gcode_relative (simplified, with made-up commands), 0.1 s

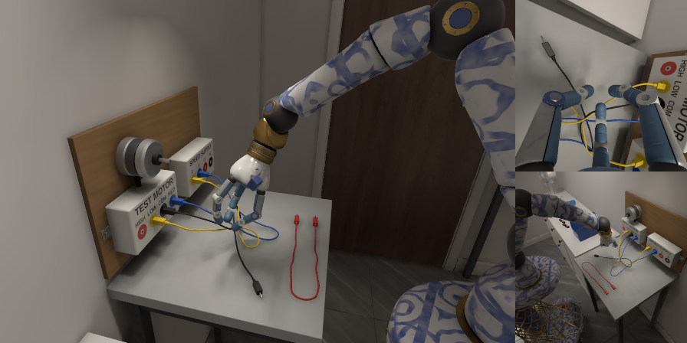R 577 93 119, 20 45 -87, 97 6 25, 26, tips 0 -21 147, 18 11 146, -18 10 147. Camera 206 516 505, 52 -74 -43, -81 -58 2

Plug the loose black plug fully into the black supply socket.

G91 G1 X-4.2 Y-1.0 Z-2.3 A0.9 B-0.6 C4.6 S26.4
